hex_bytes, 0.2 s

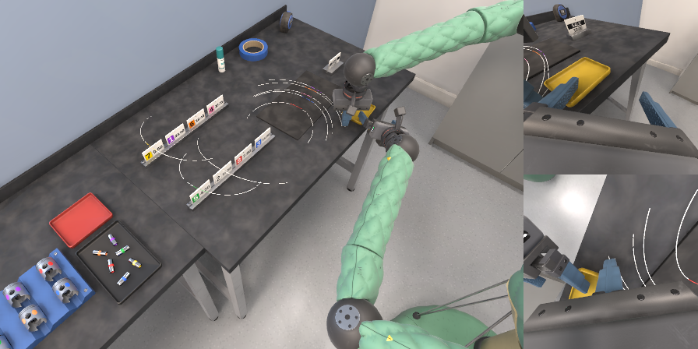R 267 811 773, 0 100 2, -100 0 0, 0. L 381 825 794, -5 38 92, 96 28 -7, 110. Camera 826, -1 82 57, 100 1 0

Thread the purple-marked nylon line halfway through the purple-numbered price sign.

809802800800800800FF08007FF800800800800000
